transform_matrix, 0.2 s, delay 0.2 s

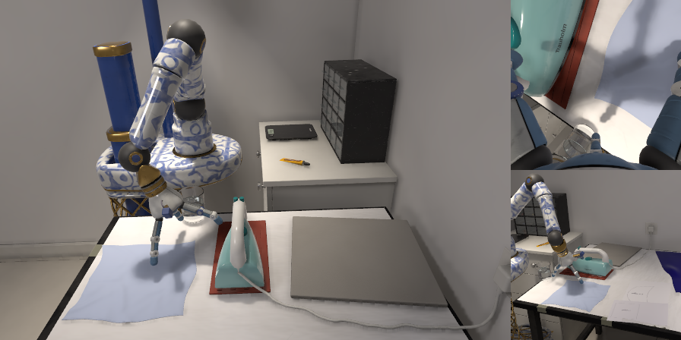R 96 -427 57, 41 -7 -91, -90 14 -42, 142, tips 0 -103 131, 95 55 129, -95 55 129. Camera 286 -1172 618, 0 90 -45, 100 -1 -4
matrix: -0.162 -0.895 0.415 0.096 -0.987 0.145 -0.073 -0.427 0.005 -0.421 -0.907 0.057; gripper: 0.142; thumb: 0.000 -0.103 0.131; index: 0.095 0.055 0.129; middle: -0.095 0.055 0.129

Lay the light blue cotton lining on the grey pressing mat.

matrix: -0.235 -0.919 0.317 0.053 -0.972 0.227 -0.064 -0.453 -0.013 -0.323 -0.946 0.067; thumb: 0.000 -0.109 0.127; index: 0.096 0.055 0.129; middle: -0.096 0.055 0.129
